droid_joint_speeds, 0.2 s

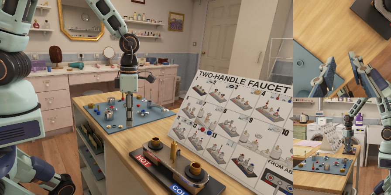R joints 28 18 3 124 -2 38 8, 379 -171 77, 1 -1 -100, -52 -85 1, 31. Torso joints 323. Base. Camera 90 -685 362, 55 77 -31, 82 -57 3

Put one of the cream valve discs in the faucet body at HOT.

[-0.51, -0.03, -0.01, 0.33, -0.01, -0.28, 0.91, 0.78, 0.000, 0.000, 0.000, 0.00]
